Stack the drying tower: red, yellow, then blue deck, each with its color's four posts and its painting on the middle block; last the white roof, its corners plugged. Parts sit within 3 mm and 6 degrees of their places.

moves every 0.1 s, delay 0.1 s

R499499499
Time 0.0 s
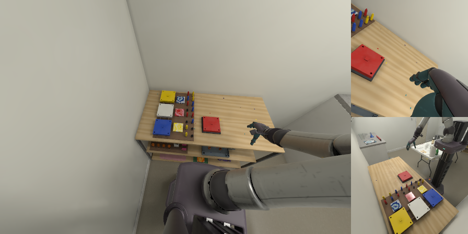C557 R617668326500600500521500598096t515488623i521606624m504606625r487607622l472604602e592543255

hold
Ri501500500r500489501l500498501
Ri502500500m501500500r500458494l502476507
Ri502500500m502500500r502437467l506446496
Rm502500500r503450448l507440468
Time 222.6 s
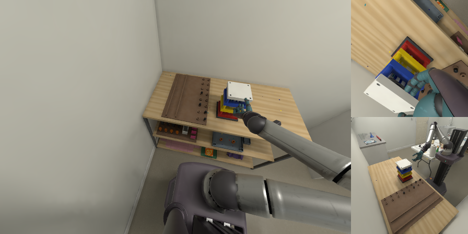C557 R600634361518495598502600505039t515520624i523574625m506574625r490541566l478540559e617570236

R481489514506488494500e504504507
R476487516507485492500e504503509
R471486517508482491500e505504510
R465485517509479489500e505505511
R459485516509476488500e505506513
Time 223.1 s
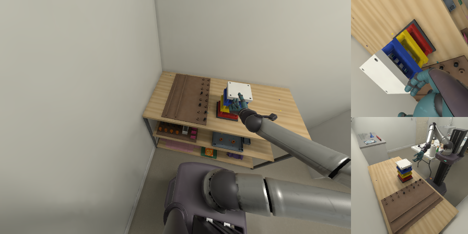C557 R590629367497484599510598516039t515520624i523574625m506574625r490541566l478540559e619573239

R453486514510474486500e506507514
R448488511510471484500e506508516
R444492507510469483500e506509517
R441497502509467481500e506509518
R440502496508466479500e506509519
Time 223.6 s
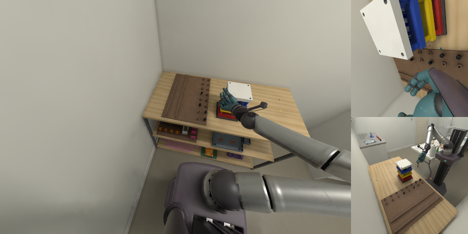C557 R568623372455477586520591536039t515520624i523574625m506574625r490541566l478540559e621575246

R441508491508465477500e506509520
R443515486508464475500
R446522481507464473500e504510523
R452529478506464471500e504510523
R460535476506465469500e503510524
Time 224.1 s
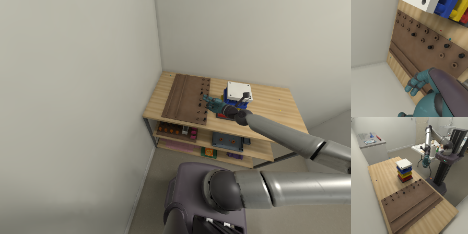C557 R542629366413493549526578558039t515520624i523574625m506574625r490541566l478540559e623579255

R469541476506466468500e502511525
R478545477506468467500e501510525
R488547480506470465500e501511525
R497547484506473464500e500509525
R506545489507475464500e498509525
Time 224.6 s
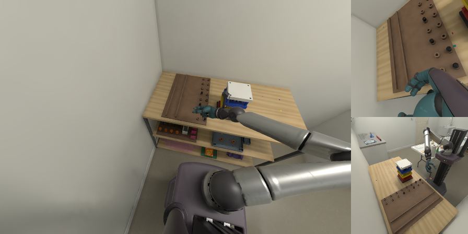C557 R531649355407535505526559576039t515520624i523574625m506574625r490541566l478540559e624584265

R513543495507478464500e497508525
R519539501508480464500e497508524
R522534506509483465500e496507523
R525528511510485466500e496507522
R526522515510487468500e496507521
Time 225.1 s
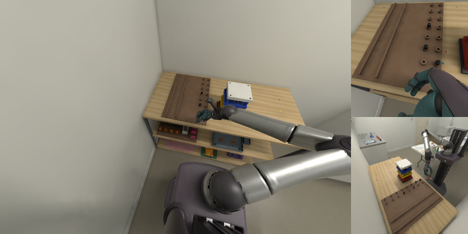C557 R539668354438577486526536590039t515520624i523574625m506574625r490541566l478540559e624588275

R526516518510489470500e496507520
R524512520510491473500e495506519
R522507520511492475500e496507516
R520503519510494478500e496506514
R517500518510495481500e495504513
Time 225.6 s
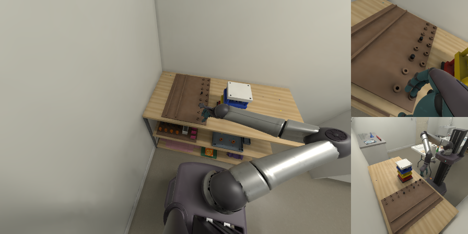C557 R551675362476597493522512597039t515520624i523574625m506574625r490541566l478540559e622591283

R514498517509496484500e496503511
R512497515507497486500e497504510
R509497512506498489500e498504508
R506497508505499492500e498503506
R503498504503499495500e500503503
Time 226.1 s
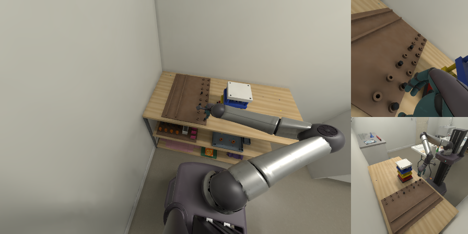C557 R557675369498600503518497598039t515520624i523574625m506574625r490541566l478540559e621593287

Re499501502
R500499500
hold
hold
hold
R500509500t500505500i500496500m500496500
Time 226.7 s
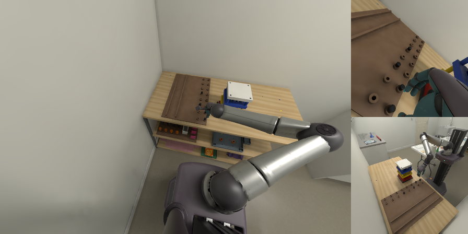C557 R558674370501600505517495598039t515520624i523574625m506574625r490541566l478540559e620593288

R500520500
R500532500t500505500i500496500m500496500
R500538500501501500500t500504500i500496500m500496500
R500538500t500504500i500496500m500496500
R500532500t500504500i500496500m500496500
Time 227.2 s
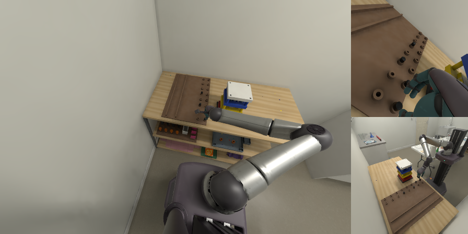C557 R558685371501600505517495598027t515526624i523569625m506568625r490541566l478540559e621599290

R500521499t500504500i500496500m500496500
Rt500504500i500496500m500496500
Rt500504500i500496500m500496500
Rt500504500i500496500m500496500
Rt500504500i500496500m500496500
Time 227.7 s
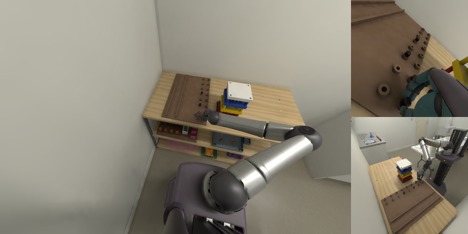C557 R558692371501600506518494598015t516532625i523562625m506562625r490541566l478540559e621606292

Rt499500500i500496500m500495500
Rt500502499i500499500m500499500
Rt500507498i500499499m500498499r500500499
Rt501513496i500498499m500497498r500500497l501500497
Rt501513496i499496498m500495497
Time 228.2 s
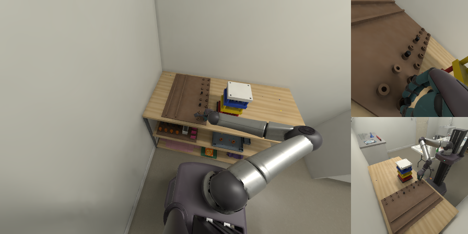C557 R558692371501600506518494598012t515534624i524560625m506560626r490541565l478539559e621606292

R499493500i499495498r500500497
R500481500r500500497l500500498e501489496
R502464500i499495499l500500498e500475491
R507448500r500500497l500501498e501463483
R512438499500501500500
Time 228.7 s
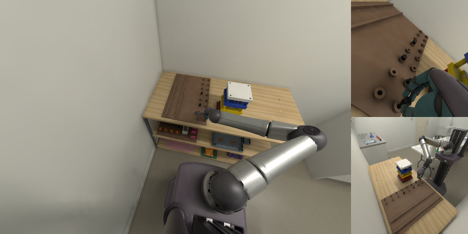C557 R559685371501600506518494598011t516535624i524560625m507561625r490540561l479540555e621603291

R517433500500502500500r500501497l500501498
R519432500e496452469
R520431501500502500500e495457467
R522431501500502500500r499501498l500501498e495463466
R523432501500502500500e494468467
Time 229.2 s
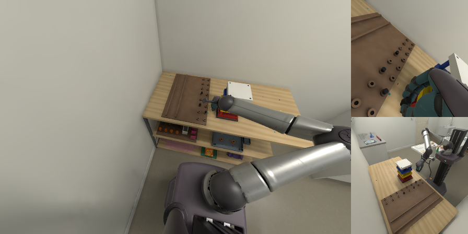C557 R566657371501600506520494598011t516535624i523560625m507561625r491541557l478541552e620583280

R529436501500503500500e496475468
R538443501500504500500e499484469
R550454502500505500500e502493471
R560467503500506500500e505501474
R566478504500506500500e507507479
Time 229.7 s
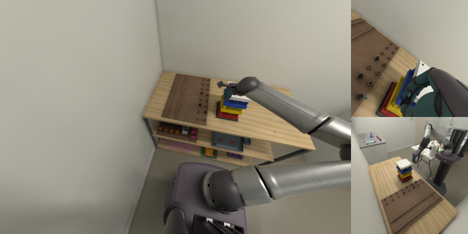C557 R582633373502600506525494597011t516535624i523560625m507561625r490542556l478542551e619573266

R568484504500507500500e508510483
R569489504500507500500e508512487
R569492504500507500500e507512491
R560501503500506500500e507513495
R543512502e506513498
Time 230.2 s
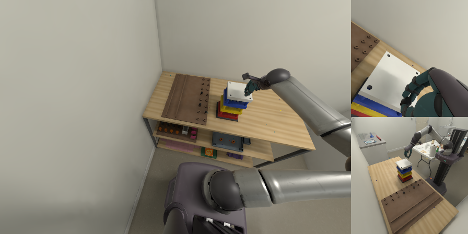C557 R611627375501600505535495594011t516535624i523560625m507561625r490542556l478542551e622577259

R524517500500503499500e505511499
R510512500
hold
hold
hold
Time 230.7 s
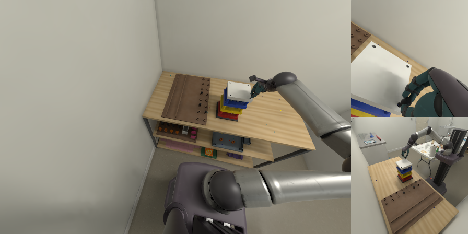C557 R620632375502600505538495592011t516535624i523560625m507561625r490542556l478542551e624581258

R498501499501500500500
R497503500
R498504500
R498504500
R499505499
R499506499
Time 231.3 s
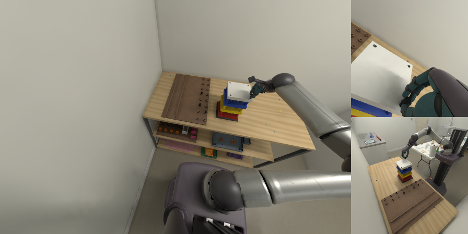C557 R619633376502600506538494592011t516535624i523560625m507561625r490542556l478542551e624581258

R500506499
R500505499
R499503499t501510497i499494498r500501500
hold
hold
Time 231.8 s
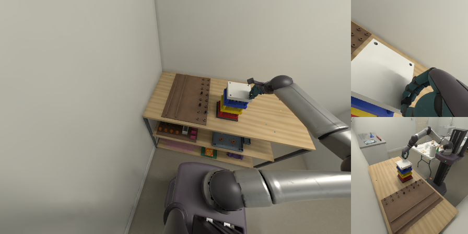C557 R619636376502600506538494592011t516535624i523560625m507561625r490542556l478542551e624582258

hold
Rt501505499i500497499m500497499
R499498499t500501500i500500501m500500501
R499495499t500498500i500502500m500502500
R498491499t500496500i500504500m500504500
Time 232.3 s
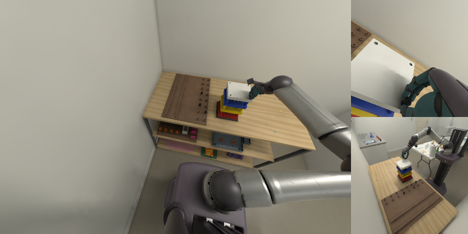C557 R619636376502600506538494592013t516533625i524561626m507561626r490543556l478542551e624582258

R494484500t500492499i500508499m500508499r500499502l500499501
R487480501500499500500t500492500i500507500m500507500r500497503l501497503
R469483505500497500500t500495500m500504500r500498506l500499504e496492509
R452490509500495500500r500499504l500499503e495493516
R439498512500493500500l500501504e493492523
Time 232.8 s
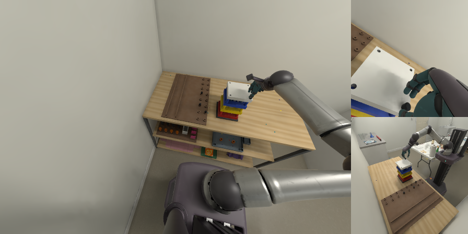C557 R613630377502600506536494593029t515525624i524569625m507569625r490540561l478540554e623579259

R433502513500493500500r500500502l501499504e491491528
R432504513500493500500r500500502l501499504e489491531
R432506512500493500500r500500502e488492533
R434512512500493500500r500500502e488495535
R439521511500493500500r500500502e489500536
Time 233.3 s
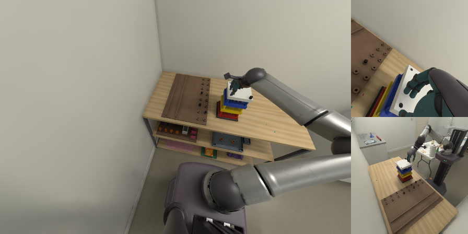C557 R586631382501600506527494596029t515525624i524569625m507569625r490540564l479539559e619575271

R450536509500495500500e492508535
R463549507500496500500e496516532
R475559504e500524528
R483564502500498500500e502529526
R487566501e503533524
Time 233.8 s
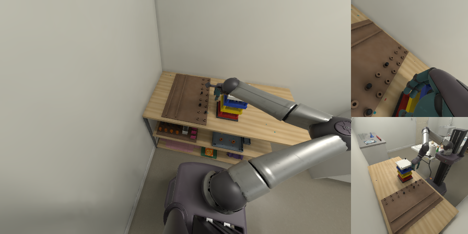C557 R568649386501600505520494598029t515525624i524569625m507569625r490540566l479539560e616579285

R488567501e503536524
R488565501500499500500e502539523
R489562501500498500500
R491552501
R493540500
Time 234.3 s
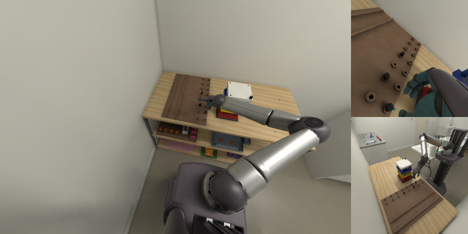C557 R563677387501600505518495598029t515525624i524569625m507569625r490540566l479539560e617594295

R496523500
hold
hold
hold
hold
R499506499t500504500i500495500m500495500
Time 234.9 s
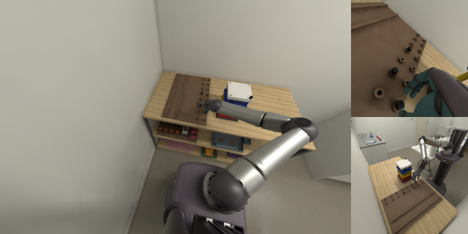C557 R562685387501600505518495598029t515525624i524569625m507569625r490540566l479539560e616601298

R499512500
R499517500t500504500i500495500m500495500
R500517500t500504500i500495500m500495500
R500512499t500504500i500495500m500495500
R500506499t499504500i500495500m500495500
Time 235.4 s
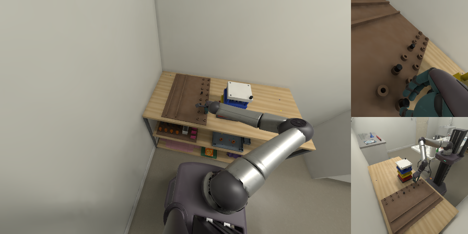C557 R562691388501600505518495598017t516530624i524562625m507562625r490540566l479539560e616604300

Rt499504500i500495500m500498500
Rt500499500i500498500m500499500
Rt500504499i499498499m500497499l500500499
Rt501508497i499496498m499495498r500501498l500500498
Rt501508498i499497499m499496498r500500497l501500497
Rt501508498i499496499m500495498r500500497
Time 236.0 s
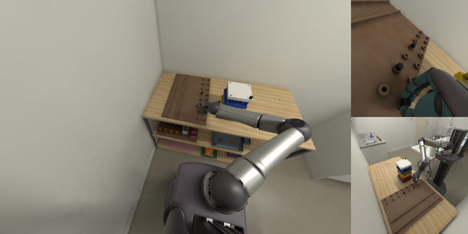C557 R562692388501600505518495598012t515533624i524558625m506560625r490540565l478539559e616605300

Rr500500497l501501497
Rr500500497
R500493499t500507498r500500497l500500498
R500482499r500500497l500500498e501490496
R502466500e502480492
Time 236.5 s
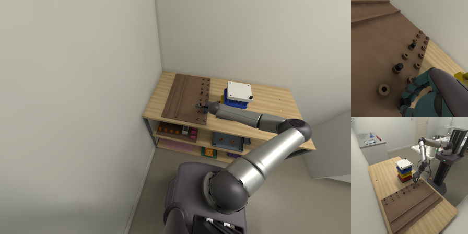C557 R562691387501600505518495598011t516533624i524558626m507559625r490540560l479540555e616605300

R505450500e501469488
R509439501500501500500r500501498l500501499e500460484
R511433502e498458482
R514431503500501500500e498459479
R514431503500501500500t500508498r499501499l500501499e497462479
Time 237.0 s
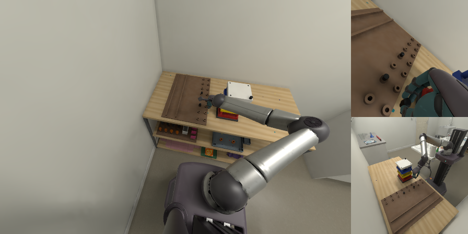C557 R565672388501600505519495598011t515533624i523558626m507559625r490541557l478540552e617592295

R516431503t501510497i499495498e496466479
R517432503500501500500t501511497m499495498r500501499l500501499e496470480
R523435505500502500500m499494498r500502499e497476481
R531439507500503500500e499483483
R542450510500504500500e502492486
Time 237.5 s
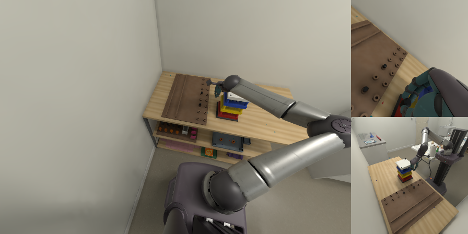C557 R572643390501600505520495598010t515533624i523558625m506559625r490542556l478542551e615578286

R552462513500504500500e504500490
R560475516500505500500e506506494
R564485517500505500500e507511498
R566491517501505500500e507514502
R567494517501505500500e506516505
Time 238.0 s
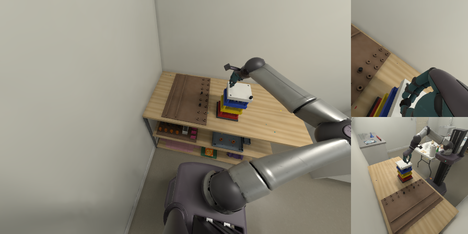C557 R593628396501600505527495596010t515533624i523558625m506559625r490543556l478542551e617578282

R567496517501506500500e504517509
R566498516500506500500e502517513
R556504514e501517513
R539514509500503499500e502516510
R521517505
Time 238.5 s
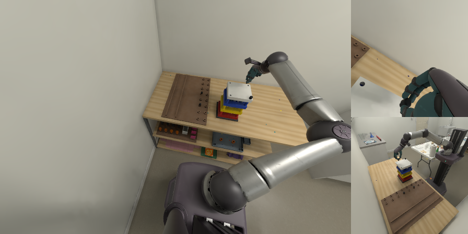C557 R621627403501600505534495594010t515533624i523558625m506559625r490543556l478542551e618585285

R509513502
R502505500t500507498i500497499m500496498
hold
hold
hold
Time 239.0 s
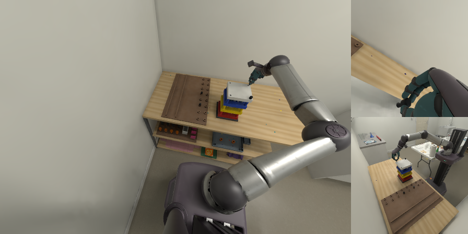C557 R627632405502600505535495594011t515533624i524558625m506559625r490543556l478542551e619588287

R498501500
R497503501
R496504501
R497504500
R498505499
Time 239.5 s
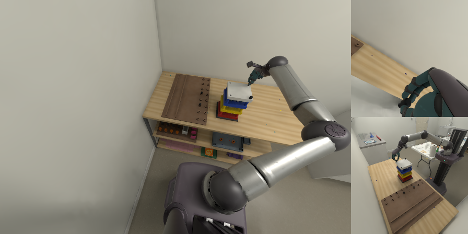C557 R626633405502600505535495593011t515533624i524558625m506559625r490543556l478542551e619588287

R499506499
R499507499
R499506500
R499504499
hold
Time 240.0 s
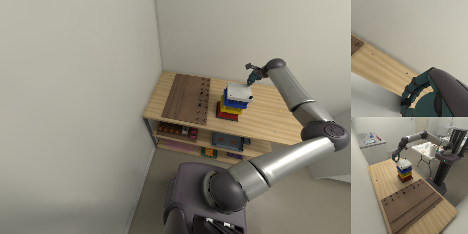C557 R626636405502600505535495594011t515533624i524558625m506559625r490543556l478542551e619589287

R499500499
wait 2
Rt500504499i499498499m500498499
R499497499t501500500i500499500m500499500
R499494499t500498500i500502500m500502500
R498490499t500496500i500504500m500504500
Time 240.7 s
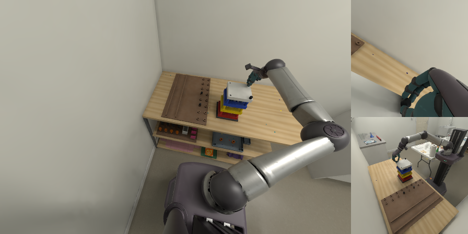C557 R626636405502600505535495593012t515532624i524558625m506560625r490543556l478542551e619589287

R493484499t500492500i500511500m500510500r500499502l500499501
R484480499500499500500t500494500m500508500r500496504l500500503e496492502
R465484500500497500500i500506500r500499505l500499503e495491503
R447491500500495500500r500499503l501498506e494490504
R434499501500494500500r500501504e492489507
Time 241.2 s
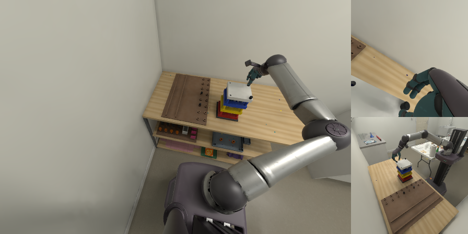C557 R621630406502600505534494594029t515525624i524569625m506569625r490541560l478541554e618586287

R429503500500494500500l500500503e490489509
R428505500500494500500r500500503l500500502e489490512
R429507500500494500500r500500502e488492515
R432515500500494500500e488496518
R438526500500495501500r500499501e489502520
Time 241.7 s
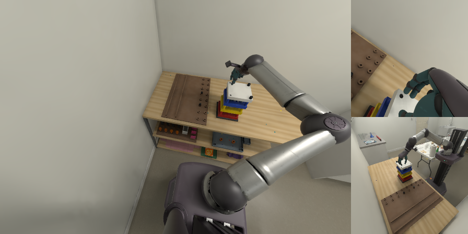C557 R593631406502600505526494596030t515524624i524569625m506569625r490541564l478539559e614581291

R447540500500496501500r500499501e491509521
R456552500500496500500e493516522
R463559500500497500500r500500501e495521521
R467562500500497500500e495525522
R468563500500497500500e494528523
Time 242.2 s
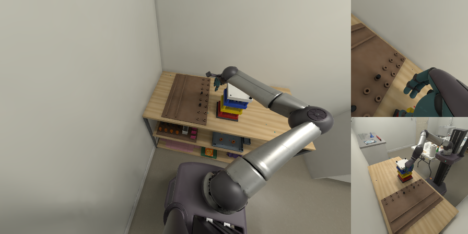C557 R571648407501600505520495598030t515524624i524569625m506569625r490540566l478539559e610585300

R469563500500497500500e492530524
R469562499500497500500e491532524
R471559499e490534523
R476550499501498500500
R482538499
